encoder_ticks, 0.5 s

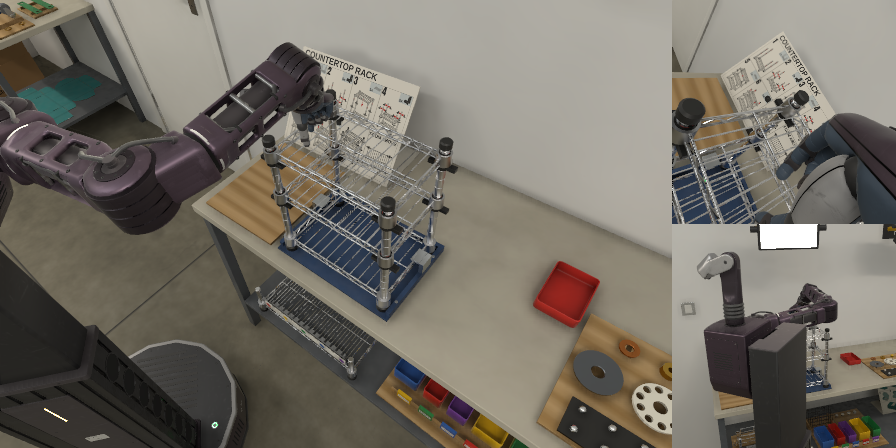R joints 83 139 -78 88 114 -68 -33, 90 -623 432, -3 2 -100, 94 -34 -3, 18, tips 13 17 104, 13 60 105, 5 36 62, -8 34 55, -18 33 50. Torso joints 792. Base. Camera -558 -578 934, 64 -8 -76, -19 -98 -6
2988,3632,1164,3049,3346,1280,1676,18,13,17,104,13,60,105,5,36,62,-8,34,55,-18,33,50,792,0,0,2048

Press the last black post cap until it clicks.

3027,3651,1133,3265,3342,1312,1675,24,13,14,104,13,64,105,5,37,63,-8,34,56,-18,33,50,792,0,0,2048
